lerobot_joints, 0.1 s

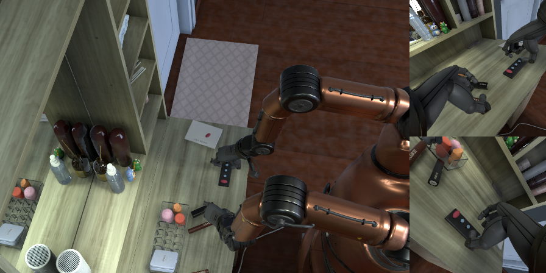R joints -17 69 -25 108 4 -30 4, 515 -122 37, 1 0 -100, 100 0 1, 19, tips 13 17 90, 14 61 91, 5 36 63, -8 34 55. L joints -9 67 -21 103 -58 -39 57, 504 35 70, -14 -49 -86, -96 27 0, 19, tips 13 -17 90, 14 -62 91, 5 -36 62, -9 -34 56. Torso joints 171. Camera 382 684 1693, 12 -48 -87, -98 -18 -3
{"right_j1.pos": -17.2, "right_j2.pos": 69.4, "right_j3.pos": -24.7, "right_j4.pos": 108.1, "right_j5.pos": 3.7, "right_j6.pos": -30.1, "right_j7.pos": 4.4, "right_grip.pos": 24, "right_thumb_x.pos": 13.4, "right_thumb_y.pos": 17.2, "right_thumb_z.pos": 90.2, "right_index_x.pos": 13.9, "right_index_y.pos": 61.3, "right_index_z.pos": 91.5, "right_middle_x.pos": 5.1, "right_middle_y.pos": 36.5, "right_middle_z.pos": 62.6, "right_ring_x.pos": -8.5, "right_ring_y.pos": 33.7, "right_ring_z.pos": 55.0, "left_j1.pos": -9.4, "left_j2.pos": 67.1, "left_j3.pos": -21.0, "left_j4.pos": 103.4, "left_j5.pos": -58.0, "left_j6.pos": -38.9, "left_j7.pos": 56.9, "left_grip.pos": 23, "left_thumb_x.pos": 13.4, "left_thumb_y.pos": -17.5, "left_thumb_z.pos": 90.1, "left_index_x.pos": 13.8, "left_index_y.pos": -61.6, "left_index_z.pos": 91.3, "left_middle_x.pos": 5.1, "left_middle_y.pos": -36.4, "left_middle_z.pos": 62.4, "left_ring_x.pos": -8.6, "left_ring_y.pos": -33.6, "left_ring_z.pos": 55.5, "t1.pos": 170.9}

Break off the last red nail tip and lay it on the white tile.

{"right_j1.pos": -18.1, "right_j2.pos": 69.9, "right_j3.pos": -24.7, "right_j4.pos": 107.8, "right_j5.pos": 4.8, "right_j6.pos": -29.8, "right_j7.pos": 4.4, "right_grip.pos": 21, "right_thumb_x.pos": 13.4, "right_thumb_y.pos": 19.2, "right_thumb_z.pos": 90.2, "right_index_x.pos": 13.9, "right_index_y.pos": 59.3, "right_index_z.pos": 91.5, "right_middle_x.pos": 5.1, "right_middle_y.pos": 36.5, "right_middle_z.pos": 62.8, "right_ring_x.pos": -8.5, "right_ring_y.pos": 33.7, "right_ring_z.pos": 55.1, "left_j1.pos": -9.4, "left_j2.pos": 67.1, "left_j3.pos": -21.0, "left_j4.pos": 103.4, "left_j5.pos": -58.0, "left_j6.pos": -38.9, "left_j7.pos": 56.9, "left_grip.pos": 24, "left_thumb_x.pos": 13.4, "left_thumb_y.pos": -17.2, "left_thumb_z.pos": 90.1, "left_index_x.pos": 13.2, "left_index_y.pos": -61.6, "left_index_z.pos": 91.0, "left_middle_x.pos": 5.1, "left_middle_y.pos": -36.4, "left_middle_z.pos": 62.5, "left_ring_x.pos": -8.6, "left_ring_y.pos": -33.6, "left_ring_z.pos": 55.0, "t1.pos": 170.9}
